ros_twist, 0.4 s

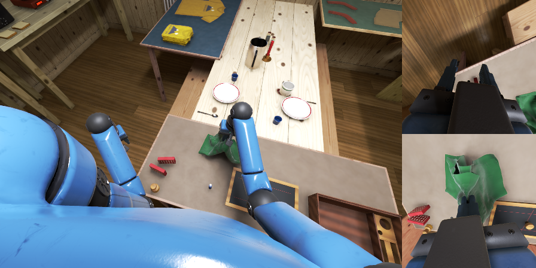R 516 28 158, 4 15 -99, 20 -97 -14, 4. L 332 478 172, 12 15 -98, 82 -58 1, 50. Base. Camera 95 20 867, 49 15 -86, 29 -96 0

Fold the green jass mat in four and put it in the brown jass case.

right_twist: {linear: {x: -0.085, y: 0.093, z: 0.154}, angular: {x: 0.41, y: -0.09, z: 0.11}}
right_gripper: {position: 0.005}
left_twist: {linear: {x: 0.000, y: 0.000, z: 0.000}, angular: {x: 0.00, y: 0.00, z: 0.00}}
left_gripper: {position: 0.050}
cmd_vel: {linear: {x: 0.000, y: 0.000}, angular: {z: 0.000}}
